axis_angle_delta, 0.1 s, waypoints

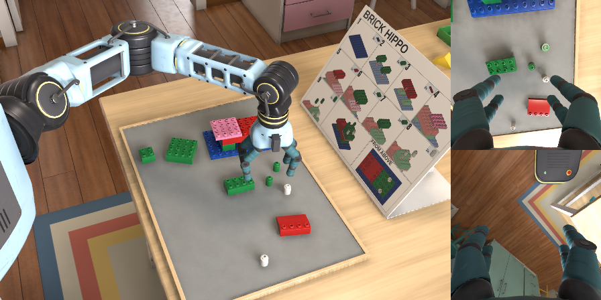R 412 -322 347, 0 0 -100, 0 100 0, 112, tips 19 -66 131, 19 66 131, -19 66 131, -19 -66 131. L 410 472 93, -1 0 -100, 89 47 -1, 77, tips 19 46 131, 19 -47 132, -19 -46 131, -19 45 131. Base. Camera 584 -305 913, -23 68 -70, 94 33 0

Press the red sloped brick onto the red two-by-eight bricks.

right position: 0.0 0.0 0.0; rotation: 0.59 0.79 -0.18 0.2
left position: 5.6 -5.2 -1.0; rotation: 0.78 -0.62 0.08 0.6; gripper: 6.5; thumb: 0.0 -0.8 0.0; index: 0.0 1.0 0.0; middle: 0.0 1.1 0.0; ring: 0.0 -1.1 0.0
base: 0.1 0.0 0.0
